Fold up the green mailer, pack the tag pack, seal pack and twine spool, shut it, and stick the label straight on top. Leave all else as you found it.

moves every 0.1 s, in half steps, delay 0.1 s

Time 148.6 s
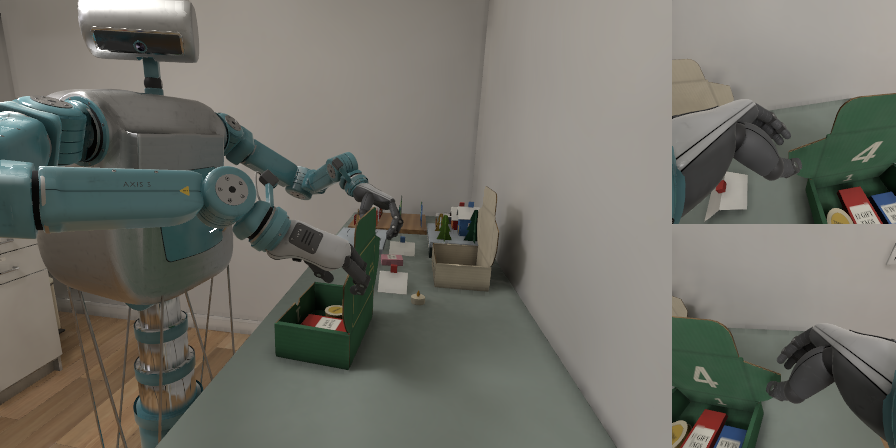C514 R502557389529577557589500455031t515524624i521570625m504572625e402516336 L525557462492577437401499512033t515477624i521429625m504428625e471540559

R504514512t500504500i500496500m500495500 L496516488i500504500m500504500
R503508504t500504500i500496500m500495500 L499508494t500496500i500505500m500504500
Ri500499500m500499500 Lt500498500i500502500m500501500
Rt500508498i500496499m500498499 Lt500493498i500505499m500502499
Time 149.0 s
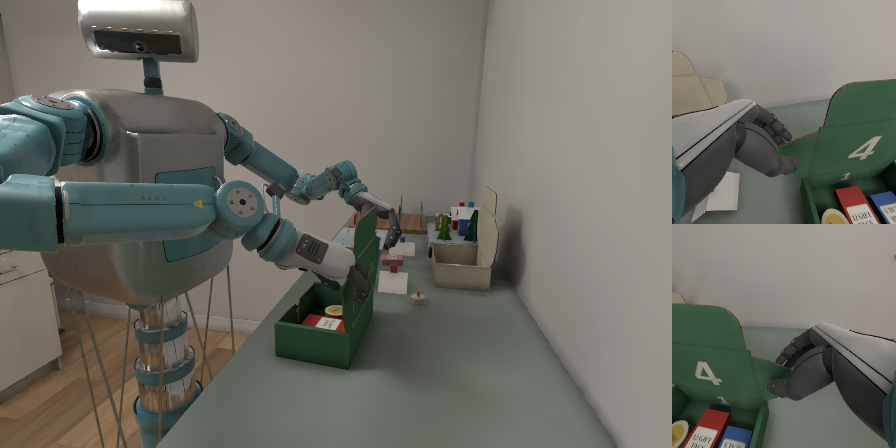C514 R504561392529577557589500455023t515528624i521566625m504566625e405518338 L524561459492577437401500512026t515474625i521433625m504433625e470543556

Rt500504500i500496500m500496500 Lt500498500i500502500m500502500
Rt500503500 Lt500496500i500505500m500504500
Rt500501501i500497501m500496501
Rt500503500i500496500m500496500 Lt500497500i500505500m500504500
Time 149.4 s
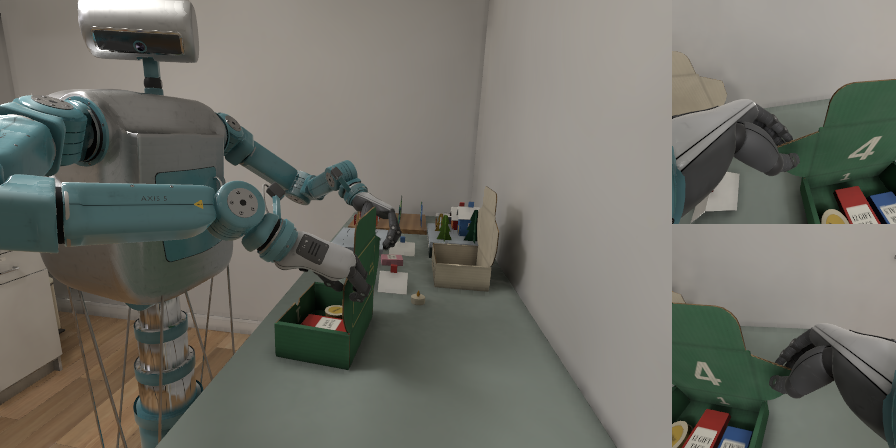C514 R504561392529576557589500455014t515533624i521562625m504562625e405518338 L524561459492577437401500512018t515470624i521437625m504435625e470543556

Rt500504500i500495500m500495500 Lt500496500i500505500m500504500
Rt500504500i500494500m500495500 Lt500496500i500505500m500504500
Rt500504500i500495500m500495500 Lt500496500i500505500m500504500
Rt500504500i500495500m500495500 Lt500496500i500505500m500505500
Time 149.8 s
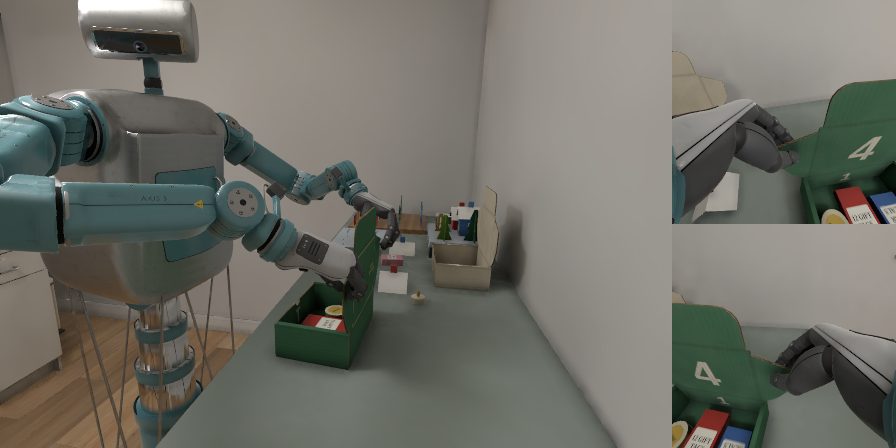C514 R504561392529576557589500455006t515536624i521557626m504557625e405518338 L524561459492577437401500512009t515465624i521443626m504440625e470543556

Rt500504500i500495500m500499500 Lt500496500i500506500
Rt500505499i500497499m500498499 Lt500496500m500505500
Rt501511495i499493496m500496497 Lt500501500m500505500
R500500502t502517492i499490494m501493496 Lt500497499i500505499m500501500
